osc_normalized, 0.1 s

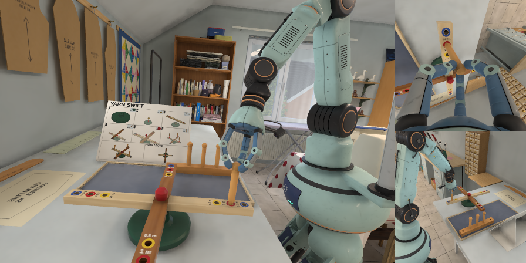R 346 284 1036, 18 42 -89, 34 82 46, 17, tips 0 -16 146, 14 8 146, -15 8 146. Base. Camera 422 728 1212, 6 -97 -22, -99 -8 8

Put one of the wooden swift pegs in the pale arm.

[0.002, -0.005, -0.009, 0.000, 0.000, 0.000, 0.97, 0.000, 0.000, 0.000, -0.003, 0.008, 0.002, 0.000, 0.000, 0.000, 0.000, 0.000, 0.000]
